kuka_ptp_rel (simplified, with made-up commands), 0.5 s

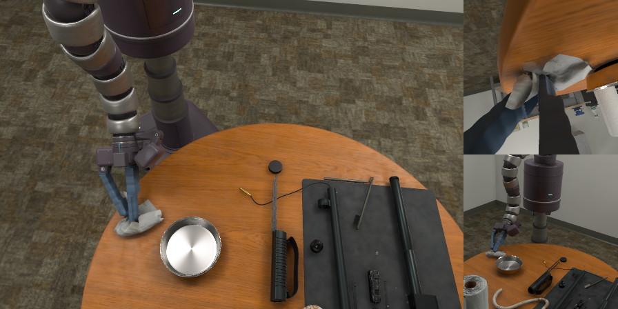R joints 33 33 11 26 -19 -25 4, 496 -385 21, 67 -45 -59, 62 77 12, 2. Torso joints 377. Camera 908 -385 873, -40 33 -86, 62 79 1

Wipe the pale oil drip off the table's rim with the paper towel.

PTP_REL {A1 1.50, A2 -0.01, A3 0.09, A4 1.97, A5 -1.88, A6 -2.14, A7 -3.63}
GRIP(0.1)
